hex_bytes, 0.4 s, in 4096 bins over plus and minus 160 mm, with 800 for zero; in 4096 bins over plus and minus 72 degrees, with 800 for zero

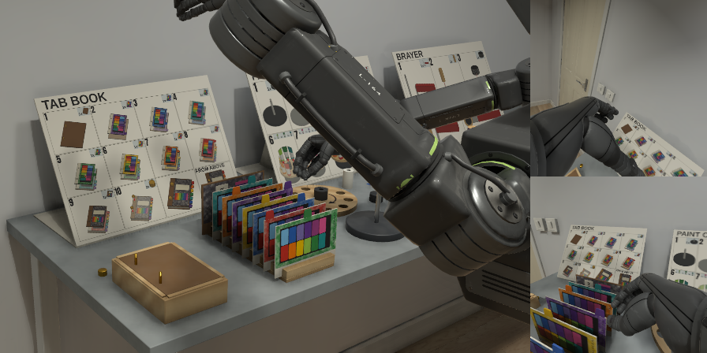R 97 504 1391, -55 77 -33, -63 -12 77, 11, tips 13 27 104, 18 51 105, 3 51 105, -10 51 102, -23 54 92. L -80 153 1220, -15 53 83, 98 0 18, 81, tips 13 10 103, 18 -89 104, 3 -90 105, -11 -90 102, -24 -88 86. Base. Camera 643, 2 35 94, 100 -4 0

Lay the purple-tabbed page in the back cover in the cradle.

7FD80682F800800800DD3800800800800800800800800800800800800800800800800800800800800800000800800800800800800800800800800800800800800800800800800
